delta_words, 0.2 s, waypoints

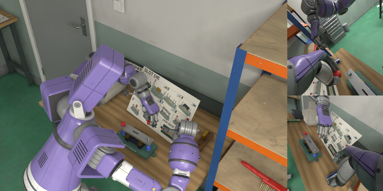R 139 1169 958, -19 98 -10, 17 13 98, 52, tips 15 13 125, 24 80 126, 6 81 125, -10 40 66. L 23 1188 1125, -1 100 0, -66 -1 75, 18, tips 15 -30 125, 25 -62 126, 7 -64 126, -11 -43 55. Base. Camera 1398, 0 67 74, 100 1 0

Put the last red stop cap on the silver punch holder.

R right 0 open 1t501499499i500500500m500500500r500500500 L left 3 down 40 near 24 cw 3 tipright 1 close 15t502484496i498510497m500506498r500500500 B500500500
